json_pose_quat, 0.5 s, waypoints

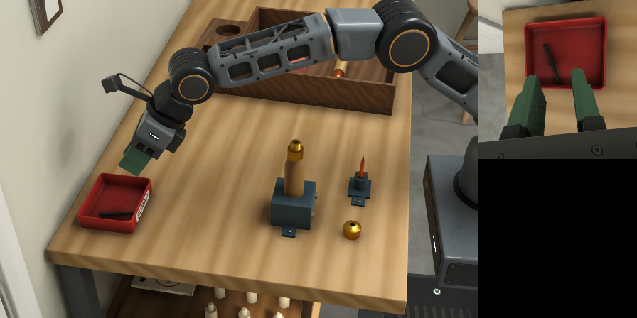R 721 186 111, 56 15 -82, 6 -99 -15, 29. Base. Camera 418 1068 835, 11 -77 -62, -99 -12 -2
{"arm": {"position": [0.721, 0.186, 0.111], "rotation": [0.079, -0.953, -0.007, -0.292], "gripper": 0.029}, "base": [0.000, 0.000, 0.000]}

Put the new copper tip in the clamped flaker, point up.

{"arm": {"position": [0.535, 0.147, 0.180], "rotation": [0.047, -0.985, -0.023, -0.163]}}
